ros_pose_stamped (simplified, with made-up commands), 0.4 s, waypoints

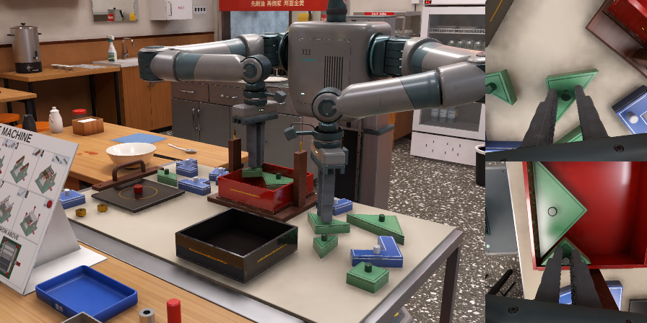R 435 -23 99, 0 -1 -100, 98 -18 0, 13. L 539 262 49, 0 0 -100, -71 -70 0, 27. Base. Camera 1533 827 517, -74 -61 -29, -63 78 -1
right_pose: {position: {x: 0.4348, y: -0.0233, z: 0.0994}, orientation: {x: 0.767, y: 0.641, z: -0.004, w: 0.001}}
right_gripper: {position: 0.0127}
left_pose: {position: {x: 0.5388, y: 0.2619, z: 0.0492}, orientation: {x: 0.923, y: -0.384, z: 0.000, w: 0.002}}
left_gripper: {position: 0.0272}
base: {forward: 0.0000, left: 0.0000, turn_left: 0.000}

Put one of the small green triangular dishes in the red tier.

right_pose: {position: {x: 0.4310, y: -0.0247, z: 0.0747}, orientation: {x: 0.770, y: 0.638, z: -0.002, w: 0.001}}
right_gripper: {position: 0.0000}
left_pose: {position: {x: 0.5388, y: 0.2620, z: 0.0488}, orientation: {x: 0.923, y: -0.384, z: 0.001, w: 0.002}}
base: {forward: -0.0002, left: -0.0002, turn_left: 0.000}
